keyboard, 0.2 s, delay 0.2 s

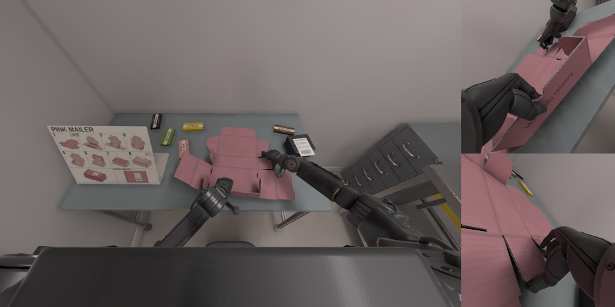R 194 715 429, -13 97 19, -55 -24 80, 29, tips 12 11 91, 13 67 91, 5 37 62, -8 34 56, -18 33 50. L -11 641 235, 2 100 4, -32 5 -95, 0, tips 14 -31 104, 17 -42 105, 6 -41 103, -10 -38 101, -24 -40 92. Base. Head 0 56. Camera 735, 0 83 56, 100 0 0

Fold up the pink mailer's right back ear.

R> a11 r10 s1 k1 q1 l1 L> f13 s1 i1
